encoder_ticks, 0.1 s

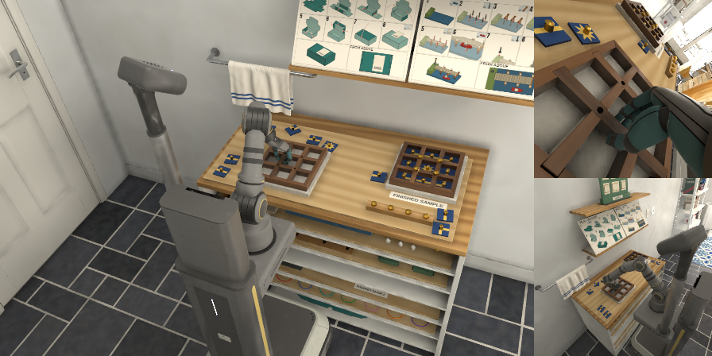R joints -3 33 24 100 -44 71 137, 462 78 51, 0 9 -100, 2 -100 -9, 19, tips 12 22 105, 17 53 105, 3 54 105. Torso joints 446. Base. Camera -837 -626 1341, 63 38 -68, 43 -90 -11
2011,2421,2324,3188,1543,2859,3612,19,12,22,105,17,53,105,3,54,105,446,0,0,2048

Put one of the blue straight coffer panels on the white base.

2016,2396,2330,3183,1557,2879,3591,24,12,20,105,17,57,105,3,58,105,446,0,0,2048
